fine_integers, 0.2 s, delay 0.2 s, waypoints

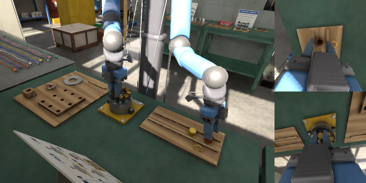R 495 157 110, 0 0 -100, 0 -100 0, 21. L 412 564 50, 6 25 -97, 97 -25 0, 44. Base. Camera 956 550 516, -71 -43 -55, -55 83 5
49540,15666,11006,31397,45,-57,2077,41159,56383,5002,-23472,-18188,-3020,4425,0,0,0

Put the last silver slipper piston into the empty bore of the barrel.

49562,15677,10961,31375,37,18,2577,41129,56392,5031,-23467,-18182,-3003,4482,49,-1,6
